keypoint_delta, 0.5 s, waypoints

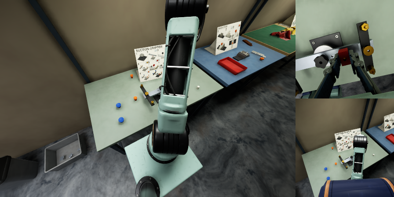R 174 596 567, 0 100 0, 89 0 46, 25. Base. Head -27 55. Camera 719, 0 82 57, 100 0 0

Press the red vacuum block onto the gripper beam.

R500507499522501512478501490 E500500
